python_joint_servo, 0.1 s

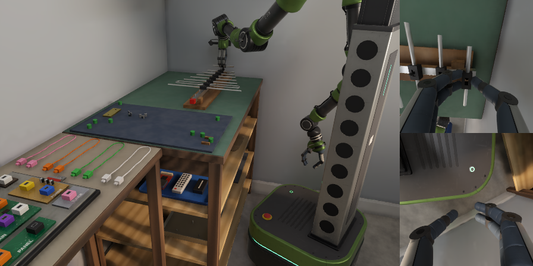R joints 0 -22 57 0 -68 0, 103 -221 415, 12 0 -99, 99 0 12, 30, tips 0 -24 146, 12 23 147, -12 23 147. L joints -29 46 57 25 -72 140, 661 -157 885, -1 1 -100, 37 -93 -1, 13, tips 0 16 145, 12 -14 146, -12 -14 147. Torso joints 566. Base. Camera -360 1245 1260, 59 -69 -42, -76 -65 0
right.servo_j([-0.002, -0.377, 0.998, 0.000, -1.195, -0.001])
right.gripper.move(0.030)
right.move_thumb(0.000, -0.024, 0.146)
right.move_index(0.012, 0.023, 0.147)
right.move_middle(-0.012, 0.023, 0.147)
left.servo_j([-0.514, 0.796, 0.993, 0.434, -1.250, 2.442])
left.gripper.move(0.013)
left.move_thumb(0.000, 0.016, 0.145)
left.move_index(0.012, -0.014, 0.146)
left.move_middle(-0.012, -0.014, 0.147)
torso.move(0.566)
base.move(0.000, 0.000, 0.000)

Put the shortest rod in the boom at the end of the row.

left.servo_j([-0.514, 0.794, 0.967, 0.438, -1.225, 2.430])
left.gripper.move(0.000)
left.move_thumb(0.000, 0.007, 0.142)
left.move_index(0.012, -0.006, 0.143)
left.move_middle(-0.012, -0.004, 0.143)
